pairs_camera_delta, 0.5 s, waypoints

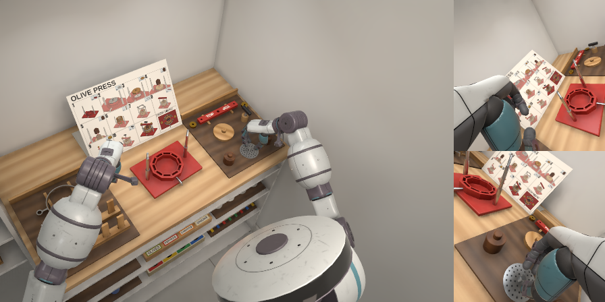R 108 -29 1749, -16 58 80, -83 -52 21, 22, tips 21 37 153, 33 79 154, 9 79 155. L -363 53 1350, -16 42 89, 1 91 -42, 14, tips 24 -34 134, 26 -83 135, 8 -54 93. Base. Camera 1430, 15 -58 -80

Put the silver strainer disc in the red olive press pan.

R: position x=-7 y=+13 z=+18 rotation rx=-0.2 ry=+0.2 rz=-0.8 grip=-9 thumb thumb_x=+0 thumb_y=+5 thumb_z=+0 index index_x=+0 index_y=-4 index_z=+0 middle middle_x=+0 middle_y=-5 middle_z=+0 | L: position x=+0 y=+0 z=+0 grip=+1 thumb thumb_x=+0 thumb_y=+0 thumb_z=+0 index index_x=+0 index_y=+0 index_z=+0 middle middle_x=+1 middle_y=+0 middle_z=+0 | base forward=+0 left=+0 turn_left=+0.0
